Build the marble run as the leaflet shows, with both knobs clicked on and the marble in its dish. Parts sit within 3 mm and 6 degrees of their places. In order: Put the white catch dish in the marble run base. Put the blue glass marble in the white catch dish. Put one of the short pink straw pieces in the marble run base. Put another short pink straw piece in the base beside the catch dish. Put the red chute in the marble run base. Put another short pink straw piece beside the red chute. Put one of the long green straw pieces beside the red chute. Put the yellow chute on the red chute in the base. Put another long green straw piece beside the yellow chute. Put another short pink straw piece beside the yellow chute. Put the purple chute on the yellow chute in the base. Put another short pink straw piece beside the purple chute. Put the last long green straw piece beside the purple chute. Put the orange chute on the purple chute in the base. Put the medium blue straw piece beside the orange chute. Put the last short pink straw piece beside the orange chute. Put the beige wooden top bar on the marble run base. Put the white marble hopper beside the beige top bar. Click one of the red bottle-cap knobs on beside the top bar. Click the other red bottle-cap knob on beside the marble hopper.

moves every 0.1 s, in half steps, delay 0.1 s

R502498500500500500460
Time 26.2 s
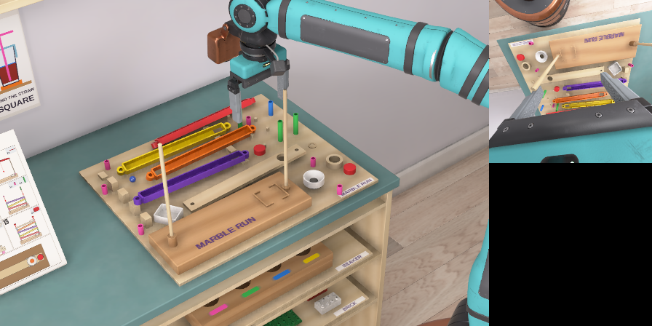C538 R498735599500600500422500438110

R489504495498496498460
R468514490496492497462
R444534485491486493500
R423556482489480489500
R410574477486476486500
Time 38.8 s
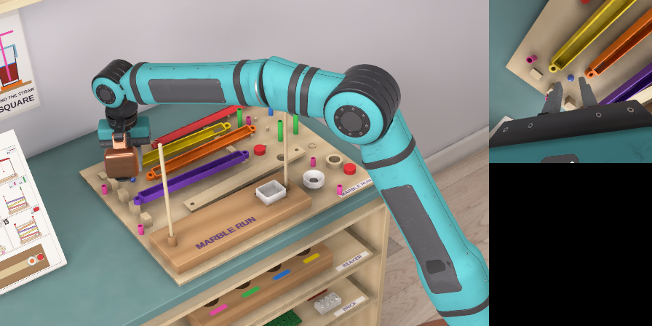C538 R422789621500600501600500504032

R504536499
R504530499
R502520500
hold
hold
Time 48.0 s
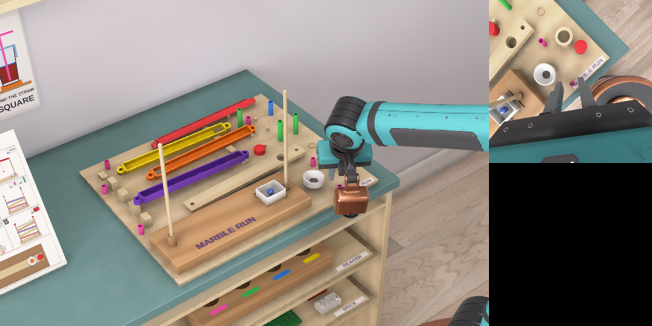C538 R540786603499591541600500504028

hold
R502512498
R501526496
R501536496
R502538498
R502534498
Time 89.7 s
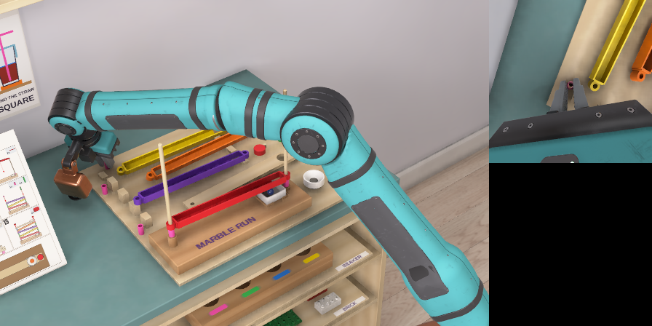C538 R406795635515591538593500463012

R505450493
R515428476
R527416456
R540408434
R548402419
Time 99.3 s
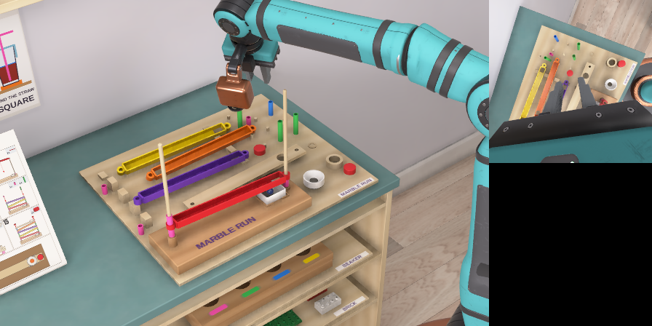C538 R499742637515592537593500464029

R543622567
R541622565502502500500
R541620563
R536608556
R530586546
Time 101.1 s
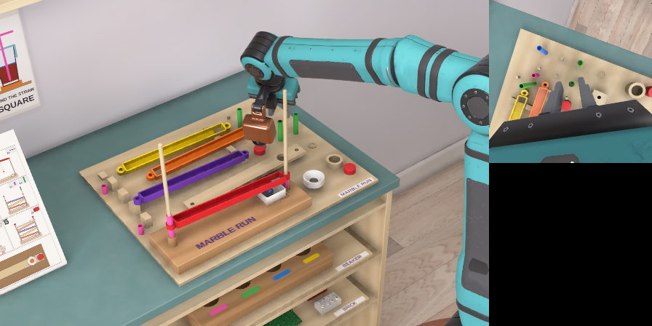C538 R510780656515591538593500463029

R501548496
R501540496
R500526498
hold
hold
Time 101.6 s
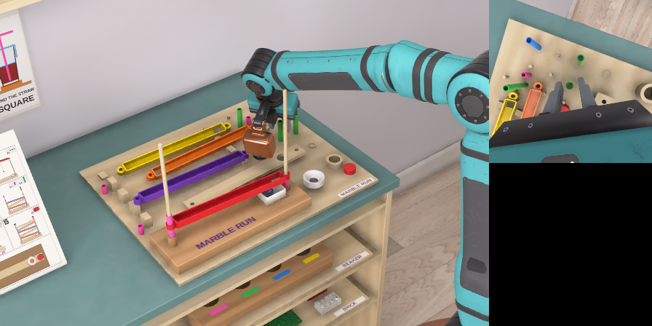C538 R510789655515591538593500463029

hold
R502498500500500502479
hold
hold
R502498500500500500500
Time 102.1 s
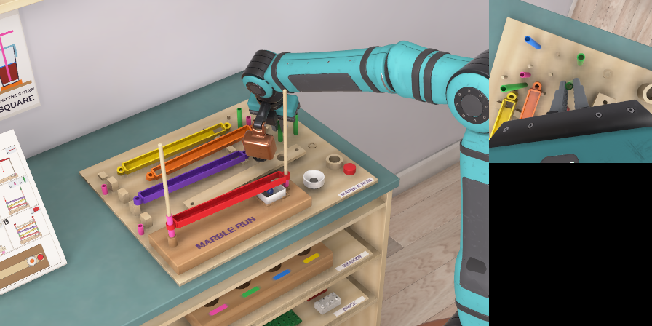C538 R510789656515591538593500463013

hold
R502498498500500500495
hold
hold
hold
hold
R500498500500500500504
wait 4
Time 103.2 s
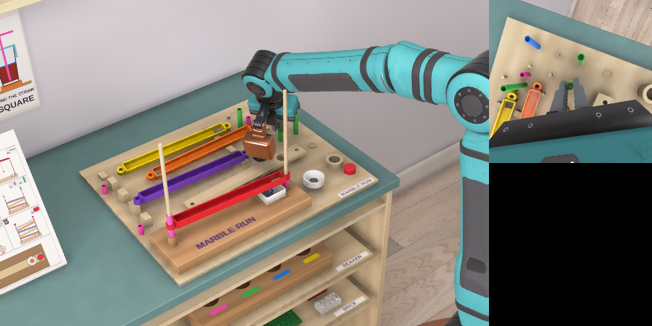C538 R510789656515591538593500463013

R502474498
R501450494
R501418476500504500500
R500400454500510500500
R500386436500514500500
R500380423500518500500
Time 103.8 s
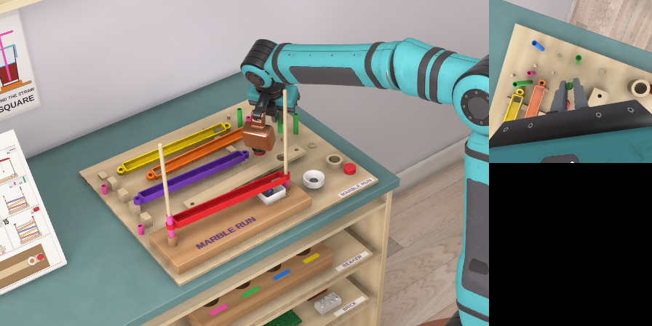C538 R510779653515591538592500461013

R501374417500520500500
R501374413500520500500
R500374411500520500500
R500376411498518500500
R500378409498518498500
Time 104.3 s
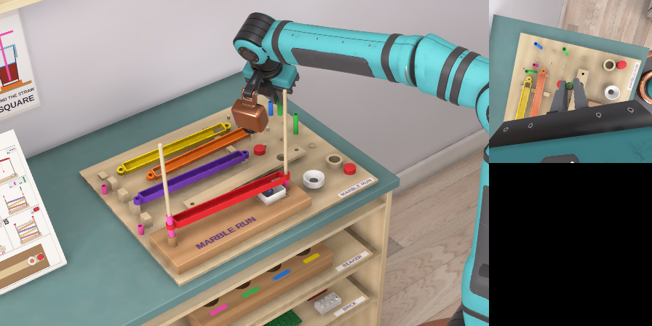C538 R509753636520591536586501449013

R500376409498520498500
R500378407500520498500
R502378407500520500500
R502378407500520500500
R502380409500520500500
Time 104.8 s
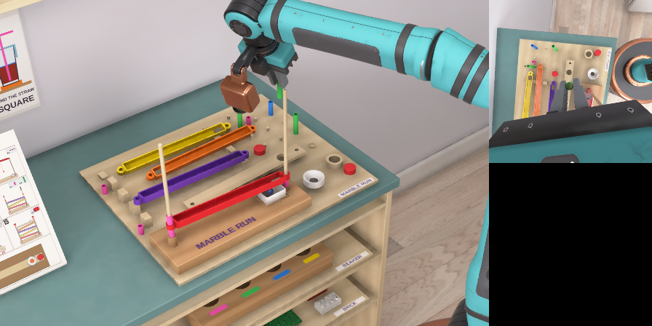C538 R509732620524591533580500440013

R501392415500518500500
R500410423500516500500
R500446436498514500500
R499480448498512498500
R502500466
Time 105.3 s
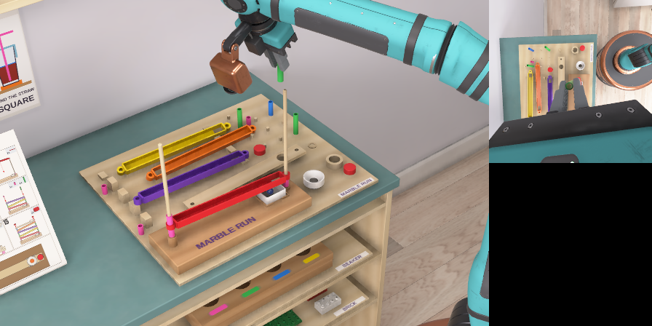C538 R509712602528591530572501430013

hold
hold
hold
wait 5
R506502503
R511508509502500502500
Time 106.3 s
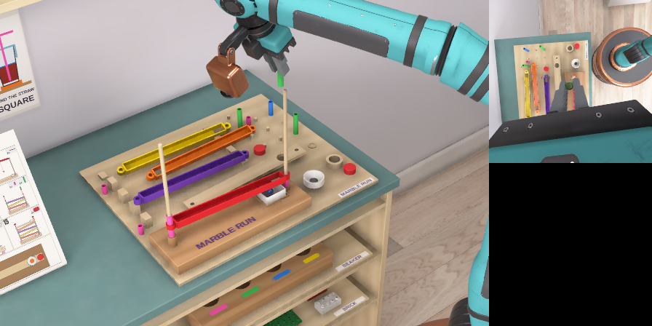C538 R509713599529591528570500429013

R515512510
R515514510
R511516507
R507520505
R504524501
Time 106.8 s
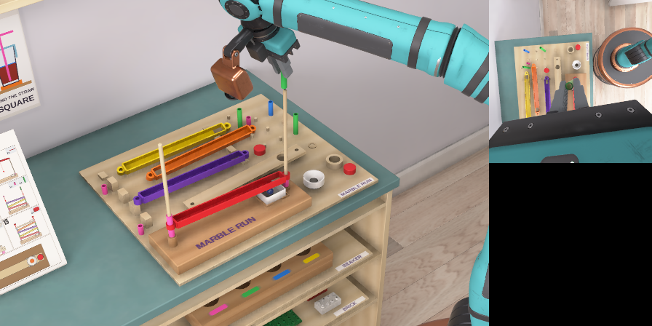C538 R511715601529591529570501429013

R504532499
R504556497
R502580500
R502604500
R502618500
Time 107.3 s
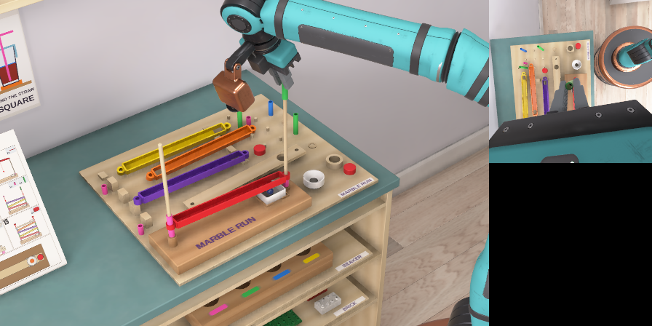C538 R511726601529591529570501428013

R502626500
R502630500
R502630500
R502630500
R502624500
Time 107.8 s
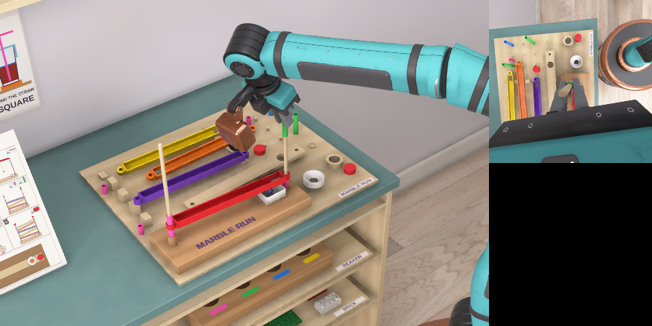C538 R511748602529591529570501429013

R502616500
R502590500
R502564500
R502536500
hold
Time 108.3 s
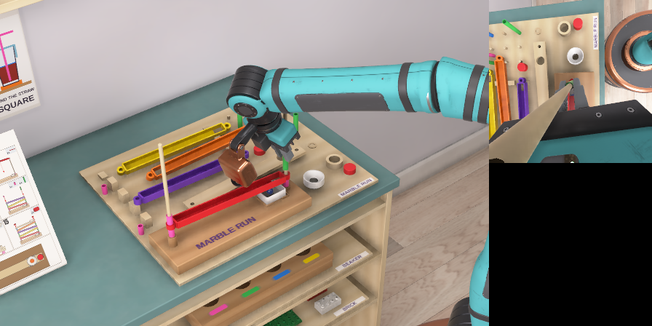C538 R511770602529591529570501429013

hold
hold
hold
R502498500500500500514
hold
hold
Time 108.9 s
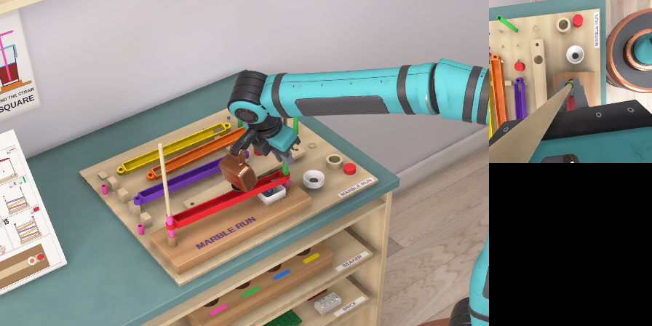C538 R511772602529591529570501429024

hold
R504484497
R502458498
R497432490
R485414478
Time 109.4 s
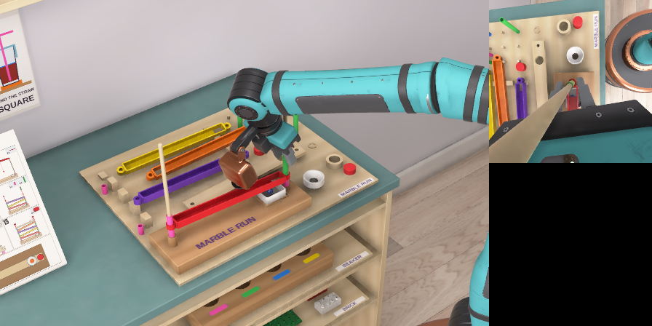C538 R511769602529591529570501429027

R468418474
R447432481502502502500
R428462507505506505500
R414494539509508509500
R408524569511510511509
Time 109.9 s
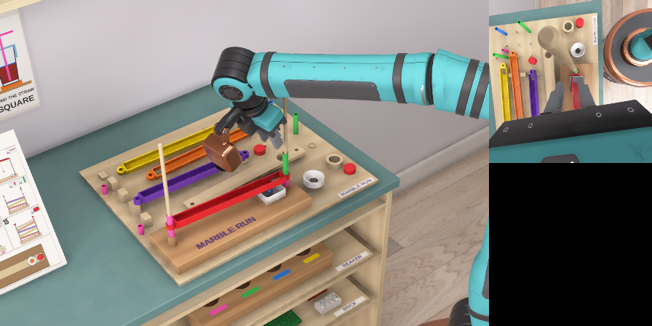C538 R500756600527591530568504427027

R407544591514510512500
R409554603514510512500
R411558606516510514500
R413560608516510514500
R413560608516510514500
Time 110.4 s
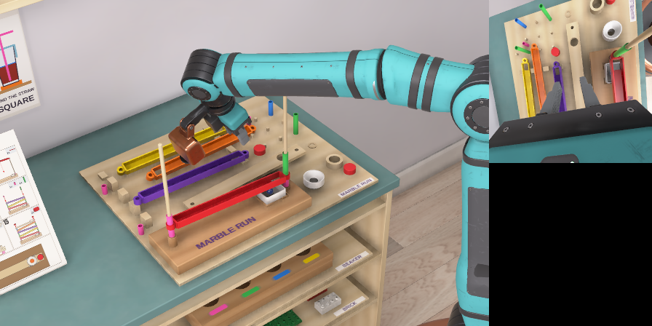C538 R482766619523590537562516423036

R411562608516510514500
R411562608516510514500
R411564604516510512500
R413562602516510512500
R419556591515508510500
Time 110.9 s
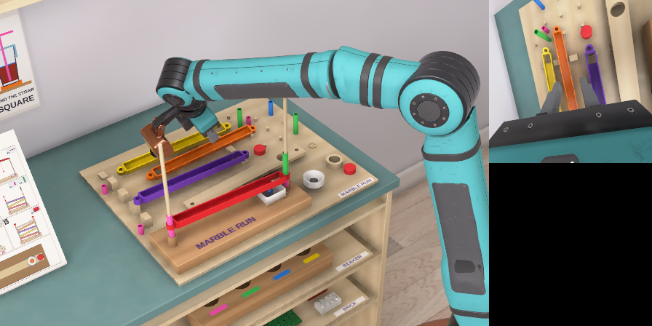C538 R464779640519588544554528421036

R433546573513506510500
R454530550509504507500
R476516529
hold
R499500504502500502500
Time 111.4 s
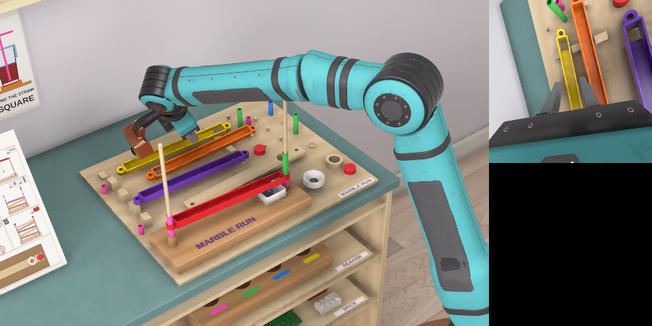C538 R455785650517586548551534421036

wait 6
R504496499
hold
hold
R501510504
R499522508
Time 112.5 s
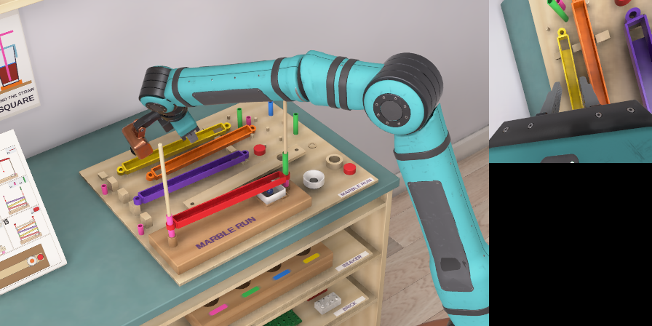C538 R455786650517586549550535421036

R497532510
R497532510
R497530510
R497526508
R499518506
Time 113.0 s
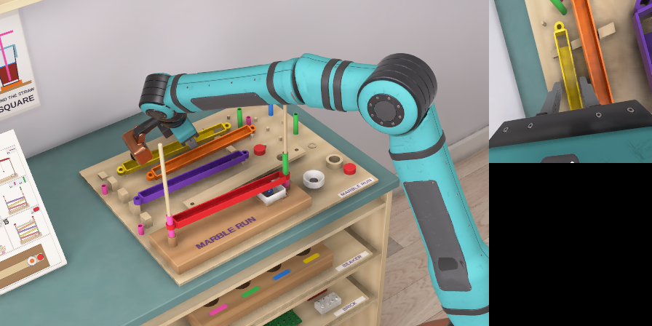C538 R454792652517586549550535421036

hold
hold
hold
R502496500498500500482
hold
hold
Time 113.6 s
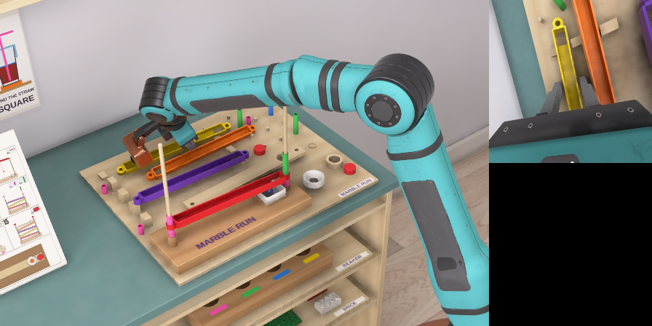C538 R454794653517586548550535421025

R502498500500500500500
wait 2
R507476493500500500490
R512456486500502500500
R517444478498508502500
R519446473495516507500
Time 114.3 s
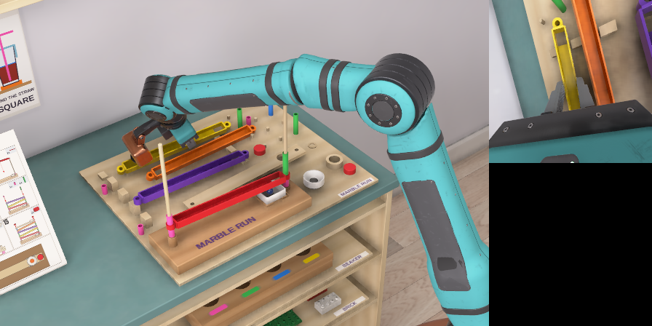C538 R454792652517586548550534421025

R522454471491526509500
R524456467489534511500
R528454464490538513500
R529452462490540515500
R529450460490542515500
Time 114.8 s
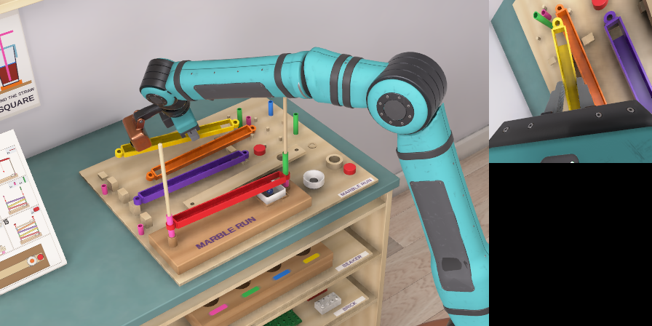C538 R458781645519590540532533411025

R529450460490542515500
R527450460490542517500
R527450460492542517500
R525450462494542517500
R525450462494544517500
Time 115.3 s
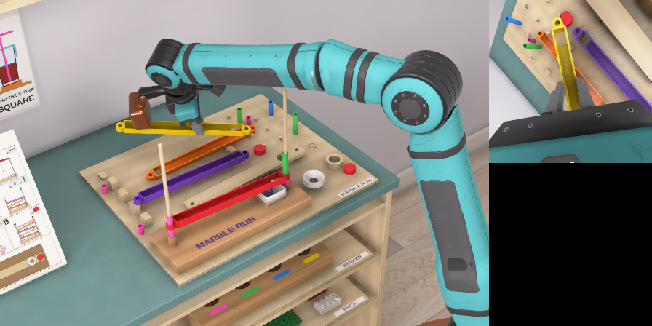C538 R463772638519594529501529404025

R525448462496544515500
R523446463496546513500
R521444461495548511500
R521440463497548510500
R519440463497548508500
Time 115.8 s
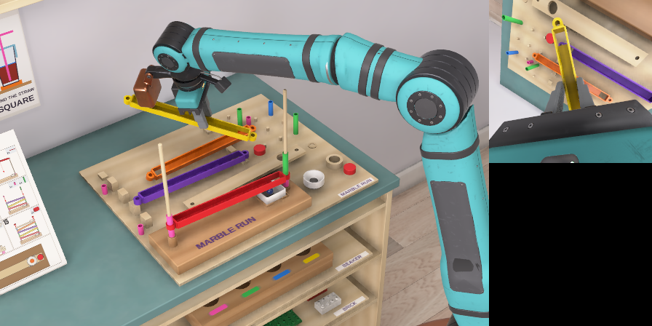C538 R467763631518596521473526407025

R519440463497550506500
R517440463495550505500
R517438463495550505500
R515438464495550505500
R515438464497552504500
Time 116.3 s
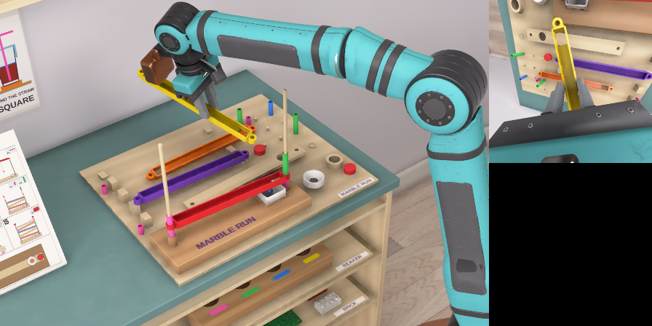C538 R471751623519597512439521423025

R515438464497552504500
R515438464497552504500
R515438464497550504500
R513438464497550504500
R513438464497550504500
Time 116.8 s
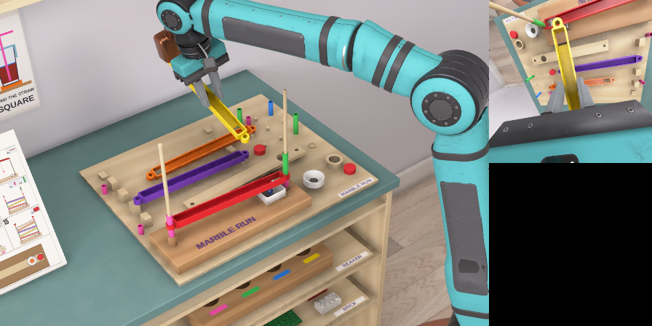C538 R473739616518598503416517449025

R513438464497550504500
R513438464497550506500
R514436466497550506500
R514438466499552506500
R514438466499552506500
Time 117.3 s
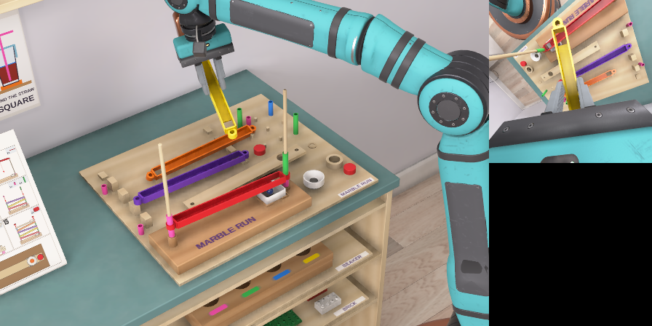C538 R475729610515599496404514476025

R513438464499552506500
R513438464499550506500
R511442464499550506500
R509450464497550506500
R505458461495550507500
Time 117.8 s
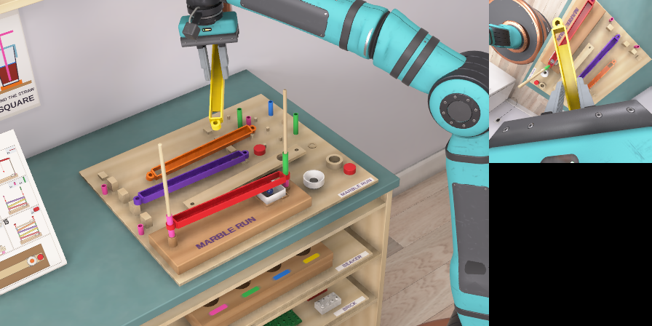C538 R477716603508599491401509515025

R503466459495550507500
R498476456493550509500
R496486454491550509500
R492498451487550512500
R488506451488548514500
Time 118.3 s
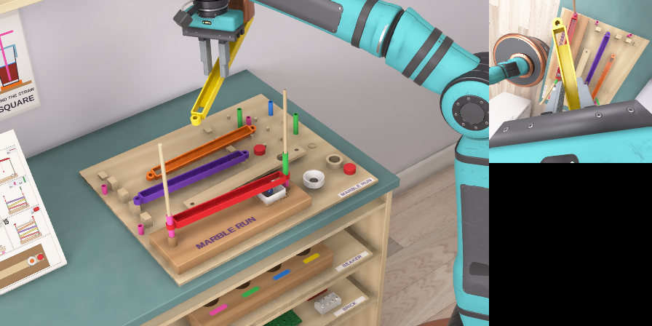C538 R476711594498599486412505547025

R483516450486548516500
R481520448486546518500
R481524448486546520500
R481524450488544520500
R484520458492538517500
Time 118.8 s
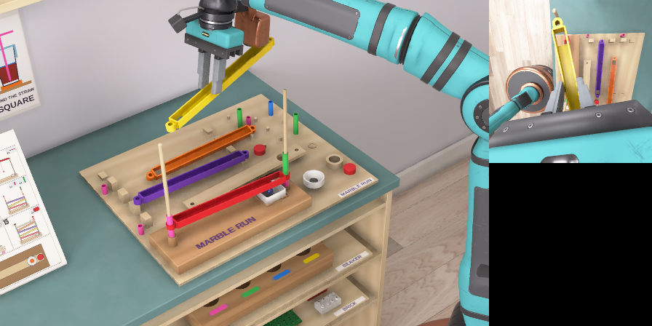C538 R473715586484597480429502570025

R488514469494528515500
R493508481495518509500
hold
hold
hold
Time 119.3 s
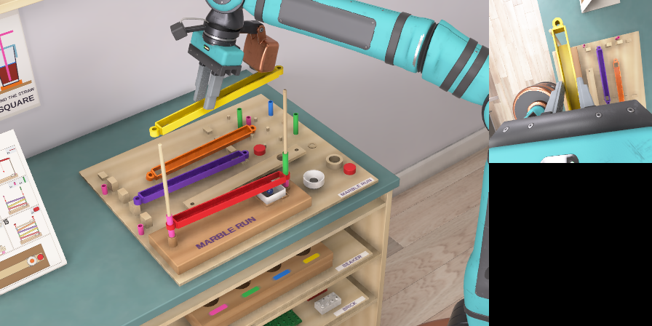C538 R470718580472594480443500582025

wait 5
R509500491
R514502482
R517502474
R517502474
R514508480
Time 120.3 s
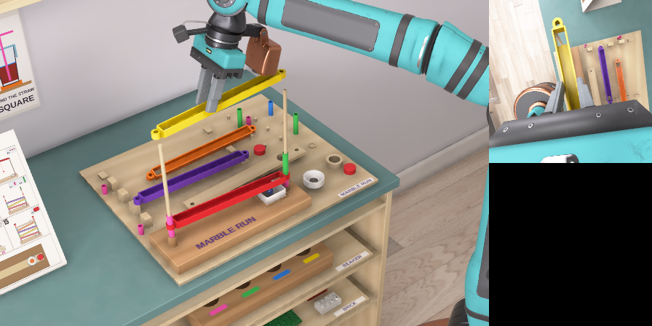C538 R471719577472594480444500583025

R509514489
R505518495
R504520497
R504522499
R504522499
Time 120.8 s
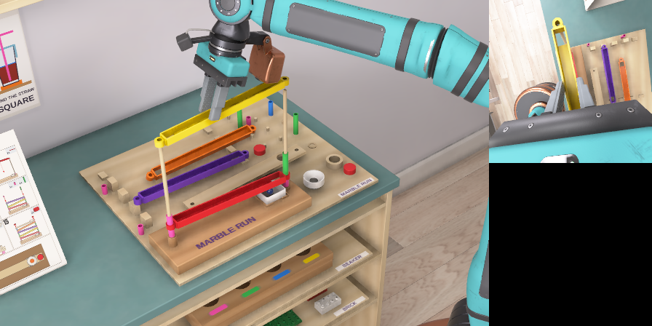C538 R472722575472594480443501583025

R502524500
R502526500502500500500
R502542500
R502562500
R502588500
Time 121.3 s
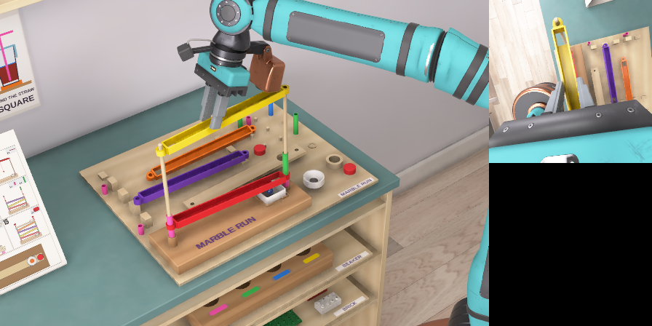C538 R472729575472594481443500582025

R504608499
R504620499
R504624499
R504620499
R504612499
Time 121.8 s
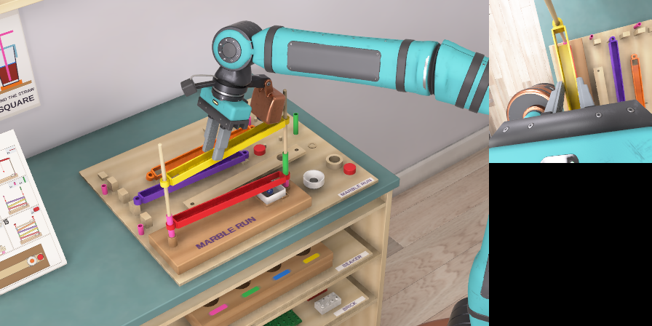C538 R472751575472594481443500582025

R504588499
R502562500
R502534500
hold
hold
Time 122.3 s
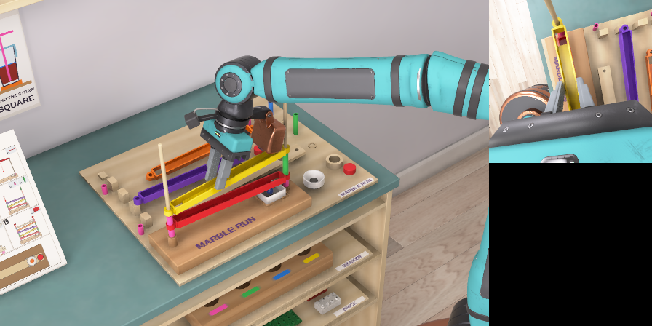C538 R472765575472594481443500582025

hold
hold
R502498498500500500515
hold
hold
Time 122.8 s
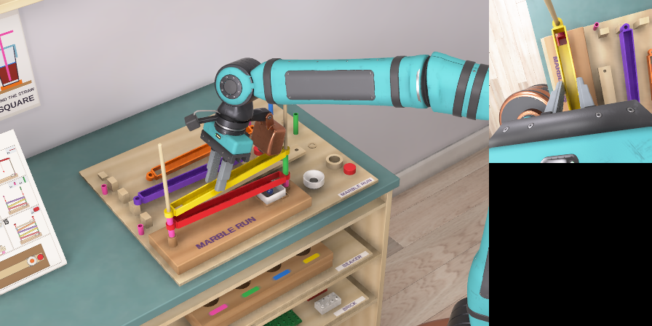C538 R472766575472594481443500583040

R504498499
R502486500
R498466502
R485454508500500502500
R464460517498500502500
R456476536499500504500
